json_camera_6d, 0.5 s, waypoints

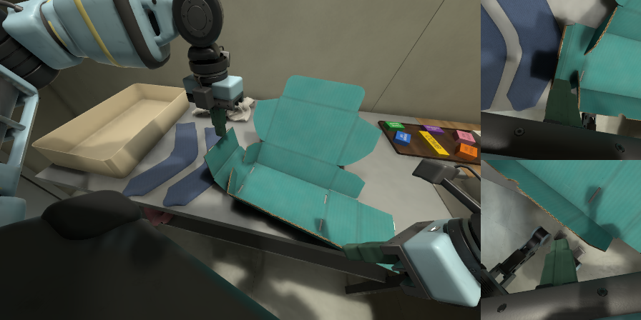R 182 147 256, -39 45 80, 88 -6 46, 0. L -48 -73 391, 6 70 71, 88 29 -36, 0. Base. Head 30 47. Camera 1191, 0 -68 -73
{"right": {"position": [0.182, 0.147, 0.256], "rotation": [-0.256, -0.891, 0.374, 0.885, -0.060, 0.462], "gripper": 0.000}, "left": {"position": [-0.048, -0.073, 0.391], "rotation": [0.463, -0.648, 0.605, 0.884, 0.292, -0.364], "gripper": 0.000}, "base": [0.000, 0.000, 0.000], "head": [0.518, 0.819]}

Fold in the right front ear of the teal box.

{"right": {"position": [0.206, 0.164, 0.255], "rotation": [0.044, -0.847, 0.530, 0.866, 0.297, 0.402], "gripper": 0.000}, "left": {"position": [0.002, -0.053, 0.377], "rotation": [0.471, -0.643, 0.604, 0.878, 0.271, -0.395], "gripper": 0.000}, "base": [0.000, 0.000, 0.000], "head": [0.518, 0.820]}
